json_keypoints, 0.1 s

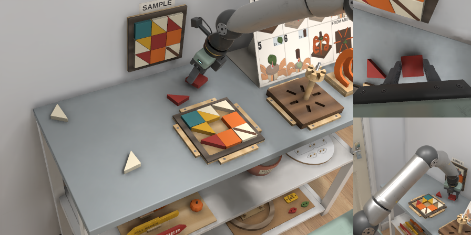R 698 85 34, 32 14 -94, 37 -93 0, 49. Camera -87 681 823, 58 -40 -70, -50 -86 8
{"arm": {"points": [659.1, 69.1, 146.8, 685.0, 117.1, 34.6, 710.7, 53.5, 34.3]}}

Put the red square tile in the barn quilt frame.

{"arm": {"points": [655.1, 71.5, 170.2, 682.3, 115.5, 57.5, 704.7, 56.9, 57.5]}}
